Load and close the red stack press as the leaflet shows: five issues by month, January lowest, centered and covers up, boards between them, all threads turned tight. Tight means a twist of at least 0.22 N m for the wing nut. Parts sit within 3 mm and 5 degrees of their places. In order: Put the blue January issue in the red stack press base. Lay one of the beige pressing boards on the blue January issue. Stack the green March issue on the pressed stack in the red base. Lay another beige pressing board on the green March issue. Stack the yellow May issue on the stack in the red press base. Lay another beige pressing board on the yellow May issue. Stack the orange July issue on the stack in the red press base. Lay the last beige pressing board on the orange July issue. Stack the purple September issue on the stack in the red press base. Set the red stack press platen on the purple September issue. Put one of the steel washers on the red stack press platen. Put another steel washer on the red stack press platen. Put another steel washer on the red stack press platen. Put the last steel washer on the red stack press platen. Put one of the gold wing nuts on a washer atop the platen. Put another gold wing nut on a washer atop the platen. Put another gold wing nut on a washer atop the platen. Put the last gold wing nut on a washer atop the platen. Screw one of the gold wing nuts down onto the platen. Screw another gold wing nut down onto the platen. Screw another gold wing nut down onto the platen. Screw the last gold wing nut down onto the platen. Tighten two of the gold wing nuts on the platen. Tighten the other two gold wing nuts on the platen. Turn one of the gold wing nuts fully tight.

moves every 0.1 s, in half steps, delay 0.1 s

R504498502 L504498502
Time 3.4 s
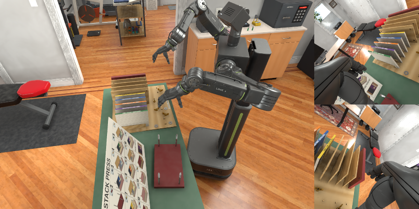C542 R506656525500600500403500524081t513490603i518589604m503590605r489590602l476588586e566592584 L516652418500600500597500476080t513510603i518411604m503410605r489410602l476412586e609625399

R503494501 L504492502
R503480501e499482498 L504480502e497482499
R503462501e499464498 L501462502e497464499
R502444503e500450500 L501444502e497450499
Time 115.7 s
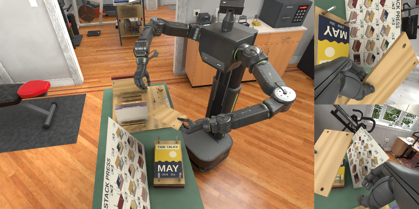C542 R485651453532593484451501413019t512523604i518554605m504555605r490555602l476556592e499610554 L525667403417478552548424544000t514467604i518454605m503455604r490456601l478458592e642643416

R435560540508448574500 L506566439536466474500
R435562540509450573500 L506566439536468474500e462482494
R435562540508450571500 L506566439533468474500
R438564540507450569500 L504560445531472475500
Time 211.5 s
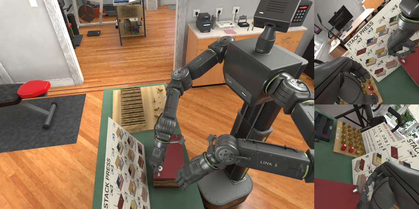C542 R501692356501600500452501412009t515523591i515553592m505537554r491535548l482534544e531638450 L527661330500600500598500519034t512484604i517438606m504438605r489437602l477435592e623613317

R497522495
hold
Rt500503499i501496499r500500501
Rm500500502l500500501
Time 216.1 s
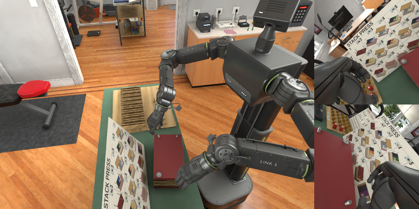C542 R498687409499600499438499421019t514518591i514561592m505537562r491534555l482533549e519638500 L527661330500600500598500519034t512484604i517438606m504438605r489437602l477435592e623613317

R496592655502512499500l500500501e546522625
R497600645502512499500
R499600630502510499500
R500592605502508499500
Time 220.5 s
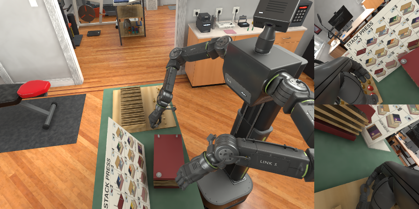C542 R496727449500600500430500429010t514523591i515553591m505537561r491534554l482533549e534650530 L527661331500600500598500519034t512484604i517438606m504438605r489437602l477435592e623613317

Rm500500497r500500498l501501498
Rr500500498
Rt500504498m500500497r500500498l500500498
hold
R501498502m500500498r500500498l500500498
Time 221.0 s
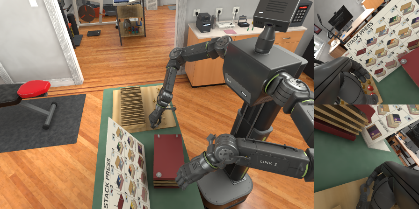C542 R496727449500600500430500429010t514523591i515553591m505537557r492534551l482534546e534650530 L527661331500600500598500519034t512484604i517438606m504438605r489437602l477435592e623613317

R500496500
R502494499
R502488499m500501499r500501498l500501499
R502480499
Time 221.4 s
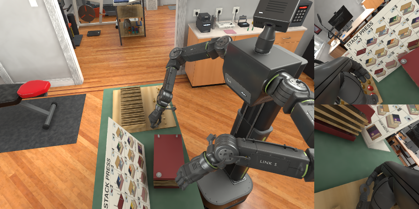C542 R496726449500600500430500429010t514523591i515554591m505537555r492534550l482534544e534650530 L527661331500600500598500519034t512484604i517438606m504438605r489437602l477435592e623613317

R500468500
R500464500
R501466502
R501476502
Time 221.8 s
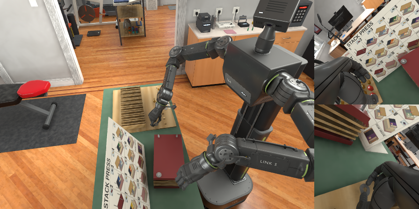C542 R496721448500600500430500429010t514523591i515554592m505538554r492535548l482535544e534648531 L527661331500600500598500519034t512484604i517438606m504438605r489437602l477435592e623613317

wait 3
R503498501
hold
R503496501
R505482492
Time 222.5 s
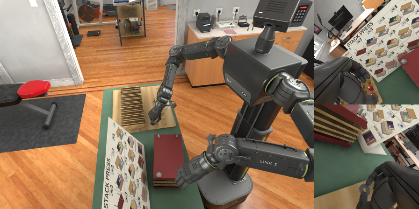C542 R496719448500600500430500429010t514523591i515554592m505538554r492535548l482535544e533647532 L527661331500600500598500519034t512484604i517438606m504438605r489437602l477435592e623613317

R507464478498498501500
R517438453498494501500
R523418430499490498500
R531406405499486498500
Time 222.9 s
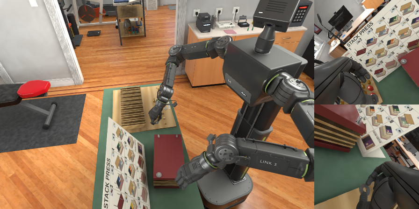C542 R497714445500600500430500428010t514523591i515554592m505538554r492535548l482535544e532646531 L527661331500600500598500519034t512484604i517438606m504438605r489437602l477435592e623613317

R536404391499484498500e455480427
R539406381499484498500e453478414
R542410377498484497500e455478402
R542420374498482497500e462482391
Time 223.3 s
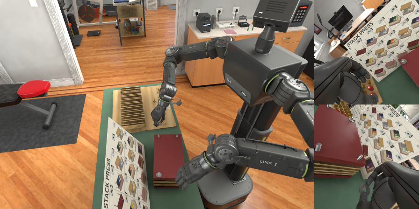C542 R503698427501600499437500423010t514523591i515554592m505538554r492535548l482535544e525643520 L527661331500600500598500519034t512484604i517438606m504438605r489437602l477435592e623614317

R545434371496482498500e470486384
R546454365496480498500
R549474358496480498500
R548486354496480498500
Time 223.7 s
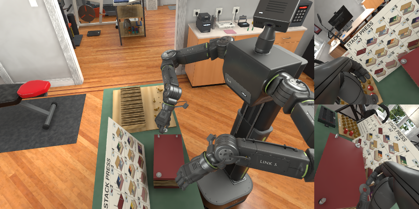C542 R510686404503600498445500416010t514523591i515554592m505538554r492535548l482535544e519640501 L527661330500600500598500519034t512484604i517438606m504438605r489437602l477435592e623614317

R549494351496480498500t501503498r500501500
R550498353496480498500e527500358
R549502358494480499500e536496364
R542512377494484499500e542500382
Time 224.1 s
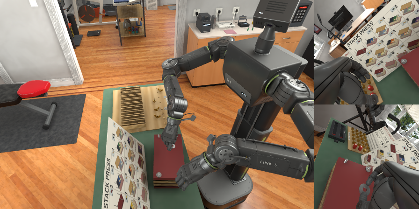C542 R517685378505600498456500410010t515523591i515554592m505538554r492536548l482535544e521641476 L527661330500600500598500519034t512484604i517438606m504438605r489437602l477435592e623614317

R533526400496486501500e545506401
R523540430
R515548454496494501500
R509544473
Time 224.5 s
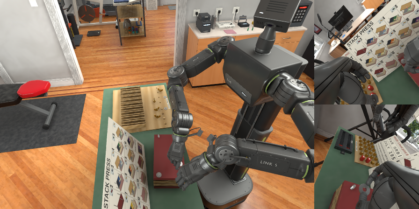C542 R524688359506600497464500407010t515523590i515554592m505538554r492536548l482535544e528641458 L527661330500600500598500519034t512484604i517438606m504438605r489437602l477435592e623613317

R506534487
R502520496498500501500
R502508499
R501502502
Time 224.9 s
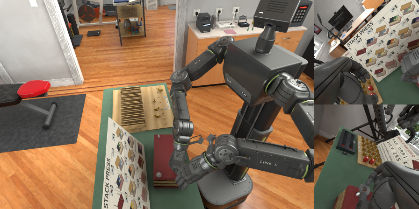C542 R525695354507600496466498406010t515523590i515554592m505538554r492536548l482535544e531644454 L527661330500600500598500519034t512484604i517438606m504438605r489437602l477435592e623613317

hold
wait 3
R502498506
hold
hold
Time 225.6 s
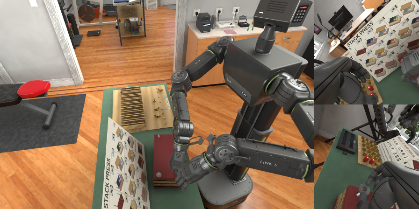C542 R525695354506600496466498406010t516523590i515554592m505538554r492536548l482535544e531644454 L527661330500600500598500519034t512484604i517438606m504438605r489437602l477435592e623613317

R501498504
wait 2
R502500503
R501504504
R501508504
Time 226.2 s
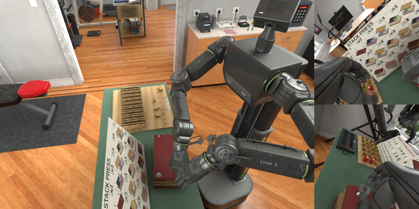C542 R524695355506600496466498406010t516523590i515554592m505538554r492536548l482535544e531644454 L527661330500600500598500519034t512484604i517438606m504438605r489437602l477435592e623613317

R499510503
R501512502
R501512502
R502512503
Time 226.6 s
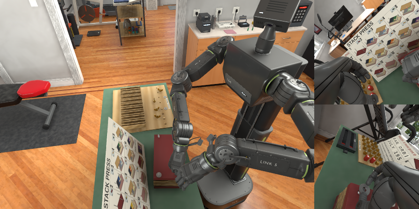C542 R524697355506600496466498406010t516523590i515554592m505538554r492536548l482535544e532645454 L527661330500600500598500519034t512484604i517438606m504438605r489437602l477435592e623613317

R502512503
R502512503
R502510503
R501508504
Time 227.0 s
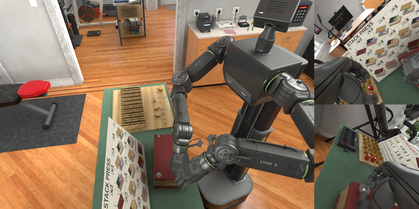C542 R524700355506600496466498406010t516523590i515554592m505538554r492536548l482535544e533646453 L527661330500600500598500519034t512484604i517438606m504438605r489437602l477435592e623613317

hold
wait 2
R502498503
hold
Rt499502499i500496498
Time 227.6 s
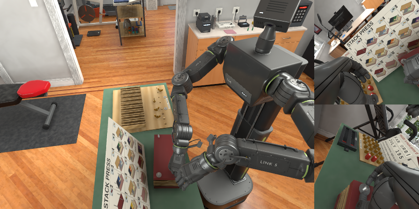C542 R524701355506600496466498406010t516523590i515554592m505538554r492536548l482535544e533647453 L527661330500600500598500519034t512484604i517438606m504438605r489437602l477435592e623613317

R502496503t500501500i500499500
R502494503t500499500i500501500
R501484504t500498500
R501470509t500497500i500503500
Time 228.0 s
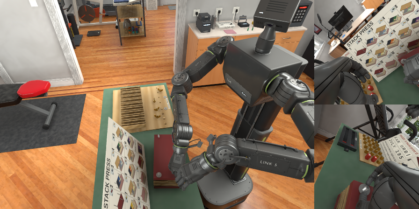C542 R524700355506600496466498406010t515523591i515554592m505538554r492536548l482535544e533647453 L527661330500600500598500519034t512484604i517438606m504438605r489437602l477435592e623613317

R499446524t499494500i499507500m500499503r500499502l500499502
R498428544500498500500t499496500i499506500m500499504r500498503l500498503
R494426578501498502500m500499506r500499502l500499502e447464573
R489436612501496502500t499500500m500500505r500500502l501498503e442468605
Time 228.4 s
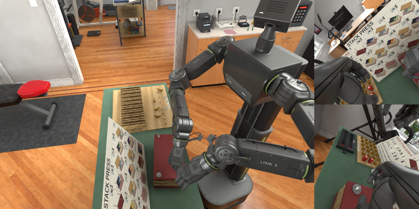C542 R524691359506600496466498406018t515518590i514560592m505537558r492534551l482533546e529644457 L527661330500600501598500519034t512484604i517438606m504438605r489437602l477435592e623613317

R487458645r500500502
R487478664503496501500m500500502l501499502
R488492675r500500502l500500501
R487498678504496502500l500500501
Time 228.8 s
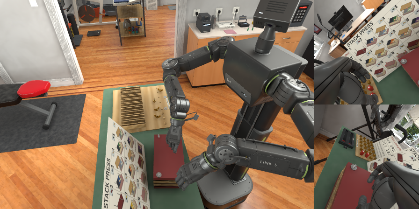C542 R521685383504600496468497405018t514518590i514561592m505537562r492534553l482532548e520640479 L527661331500600500598500519034t512484604i517438606m504438605r489437602l477435592e623613317

R485500679r500500502
R485502679506494501500l500500501e518476667
R486506676e533466667
R485512675504496499500r500499501l500501501
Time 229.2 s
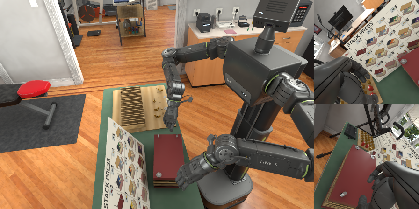C542 R519685413503600497470498405018t514518590i514561592m505537562r492534555l482532549e520639508 L527661330500600500598500519034t512484604i517438606m504438605r489437602l477435592e623613317

R487528671503496501500
R487544666503496501500
R487562664503496501500
R488572661503496501500
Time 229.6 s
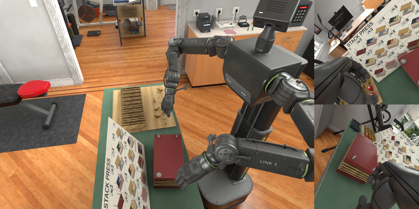C542 R516690442502600498472499404018t514518590i514561592m505537562r492533555l482533550e531634535 L527661331500600500598500519034t512484604i517438606m504438605r489437602l477435592e623613317

R487576659
R486578655504498502500
R488576642502498503500
R489574626
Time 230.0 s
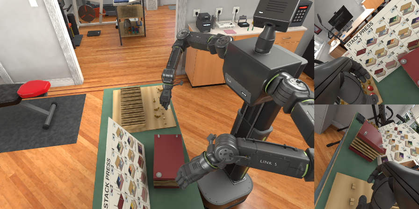C542 R514703469501600499474499404018t514518590i514561592m505537562r492533555l482533550e546630552 L527661331500600500598500519034t512484604i517438606m504438605r489437602l477435592e623613317

R493568603501498502500
R495560580
R496548555
R497534535
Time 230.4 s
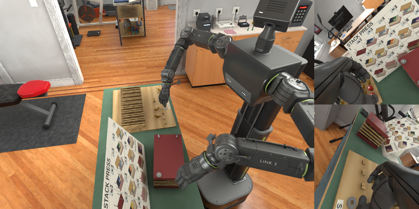C542 R513715486500600499474499403018t514518590i514561592m505537562r492533555l482533550e552628557 L527661331500600500598500519034t512484604i517438606m504438605r489437602l477435592e623613317

R499518520
hold
hold
R503498501501500502500
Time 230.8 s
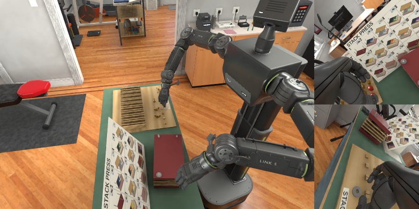C542 R512718489500600500475500403018t514518590i514561592m505537562r492533555l482533550e553628557 L527661331500600500598500519034t512484604i517438606m504438605r489437602l477435592e623613317

hold
hold
hold
hold
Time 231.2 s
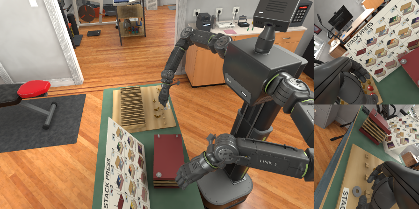C542 R513718489500600500475500403018t514518590i514561592m505537562r492533555l482533550e553628558 L527661331500600500598500519034t512484604i517438606m504438605r489437602l477435592e623613317

hold
hold
R502500496
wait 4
R502506499
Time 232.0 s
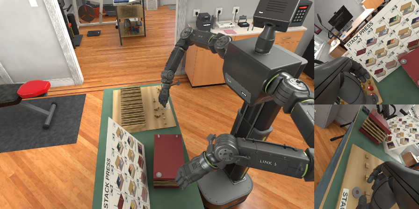C542 R513718489500600500474500403018t514518590i514561592m505537562r492533555l482533550e553628557 L527661331500600500598500519034t512484604i517438606m504438605r489437602l477435592e623613317

R502512499500498500500
R502524496
R502530496
R501534497
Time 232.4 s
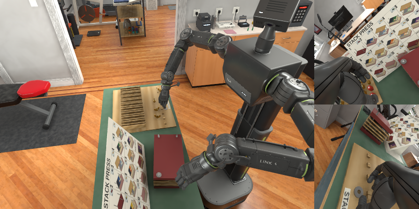C542 R513721488500600500475500403018t514518590i514561592m505537562r492533555l482533550e552630557 L527661331500600500598500519034t512484604i517438606m504438605r489437602l477435592e623613317

R502530499
R502522499
R503514501
R501508502
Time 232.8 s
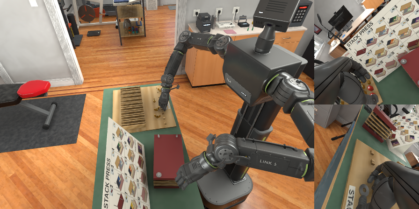C542 R512726488500600500475500403018t514518590i514561592m505537562r492533555l482533550e550633555 L527661331500600500598500519034t512484604i517438606m504438605r489437602l477435592e623613317

hold
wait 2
Rt500503500i500497500
Rt501505500i501495500
hold
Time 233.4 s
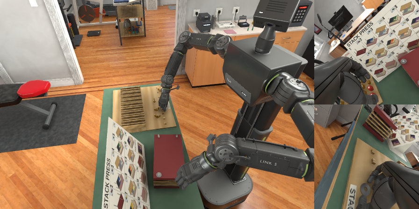C542 R512727488500600500475500403016t514519591i514560592m505537562r492533555l482533550e550633555 L527661331500600500598500519034t512484604i517438606m504438605r489437602l477435592e623613317

Ri500495500
Rt500502500i500495500
Ri501495500
Ri500499500
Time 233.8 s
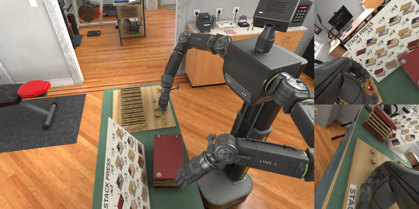C542 R512727488500600500475500403010t515523591i515554592m505537562r492533555l482533550e550633555 L527661331500600500598500519034t512484604i517438606m504438605r489437602l477435592e623613317

Rt500500499i501498499
R503502501t500503498i500497498m500500497r500500498l500500498
Rl501500498
Rt500504499i500495499r500500497
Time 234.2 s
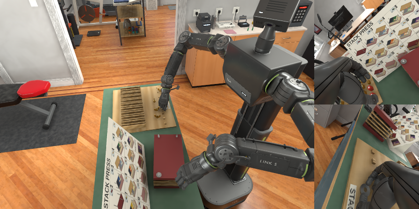C542 R512727488500600500475500403010t514523590i515554591m505537561r492533555l482533549e550633555 L527661331500600500598500519034t512484604i517438606m504438605r489437602l477435592e623613317

Rm500500497l501500498
R502500499r500500498
Rm500500497r500500498l500500498
hold
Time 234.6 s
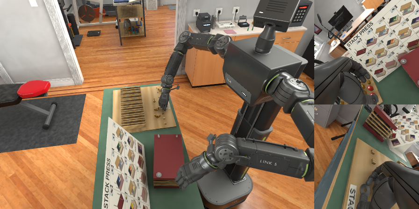C542 R512726488500600500475500403010t514523591i515553592m505537557r492533552l483533547e550633555 L527661331500600500598500519034t512484604i517438606m504438605r489437602l477435592e623613317

Rt501504498m500500498r500500498l500500498
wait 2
R502498499
R502496499m500501499r500501499l500501499
R502490499
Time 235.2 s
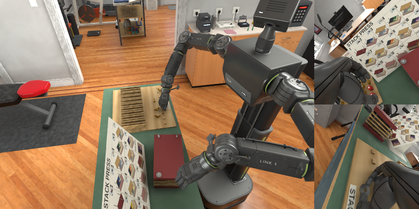C542 R512726488500600500475500403009t515523591i515553592m505537555r492533550l482533545e550633555 L527661331500600500598500519034t512484604i517438606m504438605r489437602l477435592e623613317

R502484499500502500500
R500474500
R501466502r499501499l500501500
R503466501
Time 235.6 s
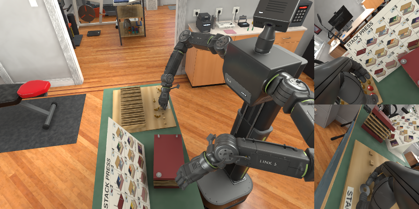C542 R512723488500600500475500403010t515523591i515553592m505538554r492534549l482534544e551632555 L527661331500600500598500519034t512484604i517438606m504438605r489437602l477435592e623613317

R503472501
R502482499
hold
hold
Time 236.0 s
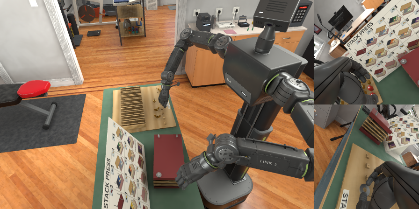C542 R512719488500600500475500403010t515523591i515554592m505538554r491535548l482535544e552630557 L527661331500600500598500519034t512484604i517438606m504438605r489437602l477435592e623613317

R503498501
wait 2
R502482492
R499462479
R495434456499498498500
